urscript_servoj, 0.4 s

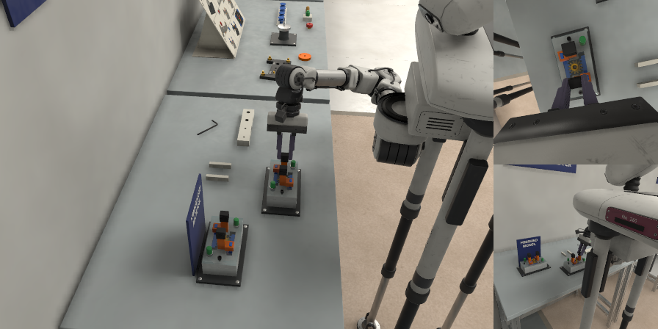R joints 92 82 -73 137 -68 94 -48, 523 -67 116, -3 35 -94, 99 10 0, 21. Torso joints 624. Base. Camera 420 970 952, 16 -75 -64, -98 -20 0
servoj([1.6040, 1.4254, -1.2754, 2.3849, -1.1810, 1.6453, -0.8461])
rq_move(205)
set_torso([0.624])
set_base([0.000, 0.000, 0.0000])

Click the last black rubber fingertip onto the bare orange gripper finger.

servoj([1.5963, 1.4360, -1.2635, 2.3820, -1.1666, 1.6509, -0.8382])
rq_move(255)
set_base([0.000, 0.000, -0.0001])
